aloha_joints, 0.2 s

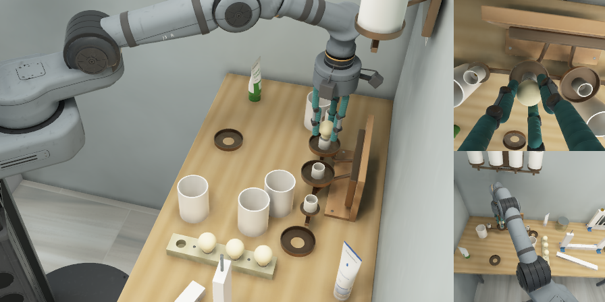R joints -4 18 69 44 -22 79 132, 709 -114 122, -1 0 -100, 20 -98 0, 37. Torso joints 801. Camera 120 -940 1010, 26 67 -70, 93 -37 0
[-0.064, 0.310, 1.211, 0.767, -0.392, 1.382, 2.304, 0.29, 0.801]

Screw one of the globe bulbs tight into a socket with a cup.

[-0.120, 0.378, 1.240, 0.704, -0.415, 1.429, 2.766, 0.27, 0.801]
